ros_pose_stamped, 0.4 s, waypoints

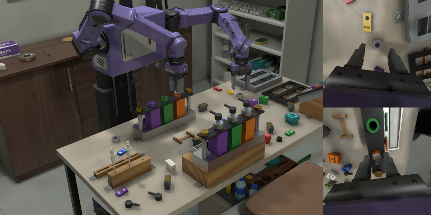R 392 -9 165, 0 0 -100, -100 -3 0, 34. L 430 376 62, 0 0 -100, 55 84 0, 58. Base. Camera 1576 -1066 926, -68 56 -47, 65 76 -5
right_pose: {position: {x: 0.3920, y: -0.0089, z: 0.1648}, orientation: {x: -0.717, y: 0.698, z: 0.000, w: 0.000}}
right_gripper: {position: 0.0336}
left_pose: {position: {x: 0.4301, y: 0.3762, z: 0.0623}, orientation: {x: 0.287, y: 0.958, z: 0.001, w: 0.001}}
left_gripper: {position: 0.0575}
base: {forward: 0.0000, left: 0.0000, turn_left: 0.000}

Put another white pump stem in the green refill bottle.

right_pose: {position: {x: 0.3949, y: -0.0154, z: 0.1976}, orientation: {x: -0.712, y: 0.702, z: 0.000, w: 0.000}}
